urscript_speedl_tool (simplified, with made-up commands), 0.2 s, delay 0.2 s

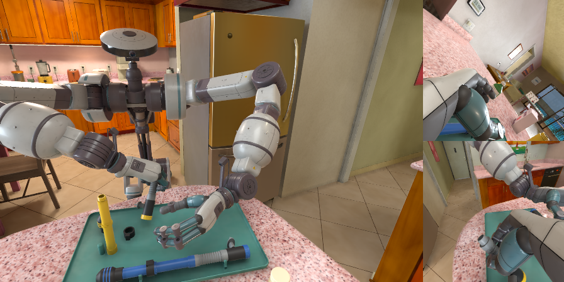R -198 451 697, 4 84 54, 99 5 -15, 20, tips 22 37 153, 29 77 154, 6 79 154. L -115 419 467, -98 20 -7, -7 -1 100, 63, tips 22 -16 153, 30 -99 154, 6 -100 154. Camera 585, 1 38 93, 100 -2 0

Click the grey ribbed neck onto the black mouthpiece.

right: speedl(in_tool([0.040, 0.090, -0.031, -0.75, 0.75, 0.62]), a=5)
right: rq_move(244)
right: set_thumb([0.000, 0.000, 0.000])
right: set_index([0.000, 0.000, 0.000])
right: set_middle([0.000, 0.000, 0.000])
left: speedl(in_tool([0.000, 0.001, 0.000, 0.00, 0.00, 0.00]), a=5)
left: rq_move(118)
left: set_thumb([0.000, 0.000, 0.000])
left: set_index([0.000, 0.000, 0.000])
left: set_middle([0.000, 0.000, 0.000])
